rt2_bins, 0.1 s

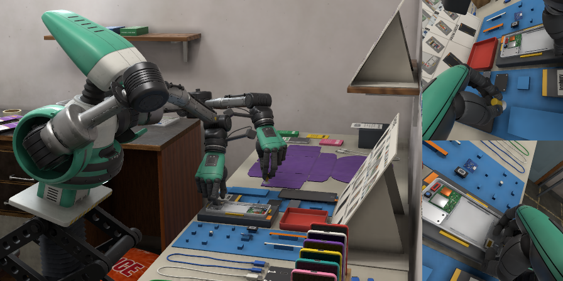R 463 21 27, 9 10 -99, -2 -99 -11, 12, tips 17 28 107, 17 66 108, 6 44 74, -10 41 64, -22 41 58. L 562 164 74, 0 0 -100, -56 83 0, 5, tips 16 -36 125, 24 -56 126, 7 -57 125, -10 -42 57, -22 -41 52. Base. Camera 907 -1483 614, -29 92 -25, 96 29 -2

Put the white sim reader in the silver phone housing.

0 128 127 132 128 128 120 224 128 128 128 128 128 128 128 128 128 128 128 128 128 128 128 128 128 128 128 128 128 255 128 128 128 128 128 128 128 128 128 128 128 128 128 128 128 128 128 128
